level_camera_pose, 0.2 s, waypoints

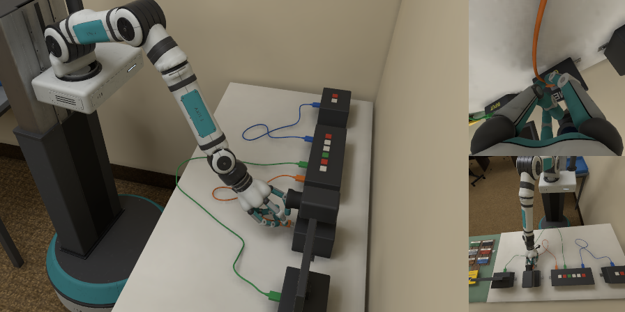R 124 962 824, 63 75 -20, 73 -66 -17, 49, tips 0 28 100, 7 -3 146, 20 28 147, -20 28 147, -10 -3 146. Base. Camera 1012, 0 66 75, 100 0 0
R531741456563575480573434483049t500500500i500500500m500500500r500500500l500500500 B500500500

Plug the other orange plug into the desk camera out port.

R532740456564574480573433484049i479502486r500499500l516500491
